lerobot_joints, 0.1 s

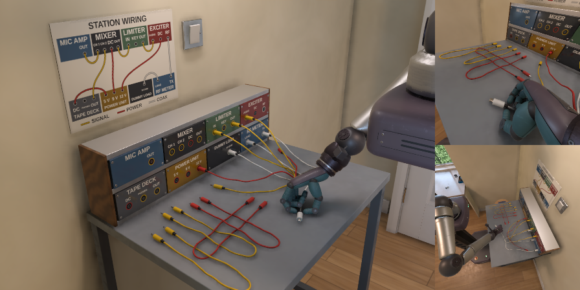R joints 79 101 36 108 -51 5 -41, 340 -1 -3, -20 41 -89, 90 44 0, 6, tips 17 32 106, 18 62 108, 6 43 74, -10 40 66, -21 39 59. Torso joints 849. Base. Camera -76 785 594, 61 -68 -41, -76 -65 -3
{"j1.pos": 79.3, "j2.pos": 100.7, "j3.pos": 35.8, "j4.pos": 108.2, "j5.pos": -51.1, "j6.pos": 5.4, "j7.pos": -40.5, "grip.pos": 6, "thumb_x.pos": 17.5, "thumb_y.pos": 31.8, "thumb_z.pos": 106.1, "index_x.pos": 17.8, "index_y.pos": 61.9, "index_z.pos": 107.9, "middle_x.pos": 6.4, "middle_y.pos": 43.3, "middle_z.pos": 74.3, "ring_x.pos": -9.6, "ring_y.pos": 39.8, "ring_z.pos": 66.1, "little_x.pos": -21.4, "little_y.pos": 39.0, "little_z.pos": 59.2, "t1.pos": 849.2, "forward.pos": 0.0, "left.pos": 0.0, "turn_left.pos": 0.0}

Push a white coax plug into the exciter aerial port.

{"j1.pos": 79.3, "j2.pos": 101.0, "j3.pos": 35.6, "j4.pos": 108.0, "j5.pos": -51.3, "j6.pos": 5.4, "j7.pos": -40.6, "grip.pos": 6, "thumb_x.pos": 17.5, "thumb_y.pos": 31.8, "thumb_z.pos": 106.1, "index_x.pos": 17.7, "index_y.pos": 61.6, "index_z.pos": 107.9, "middle_x.pos": 6.3, "middle_y.pos": 43.5, "middle_z.pos": 74.2, "ring_x.pos": -9.6, "ring_y.pos": 39.8, "ring_z.pos": 66.2, "little_x.pos": -21.0, "little_y.pos": 39.1, "little_z.pos": 58.4, "t1.pos": 849.3, "forward.pos": 0.1, "left.pos": 0.0, "turn_left.pos": 0.0}
